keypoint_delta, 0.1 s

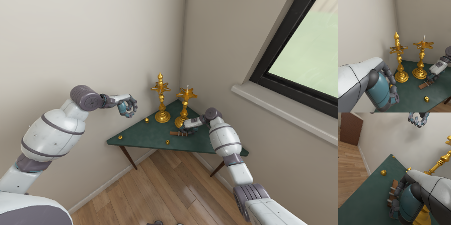R 132 774 489, -15 99 0, -98 -15 17, 3, tips 24 41 133, 27 75 135, 9 54 93. L -198 503 446, 37 93 -7, -19 1 -98, 0, tips 24 -46 133, 27 -71 135, 9 -55 93. Base. Head 6 48. Camera 804, 0 74 67, 100 0 0

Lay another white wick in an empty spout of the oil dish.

R499511492505501500496499501t500500500i500500500m500500500 L500499500t500500500i500501500m500500499 E500500
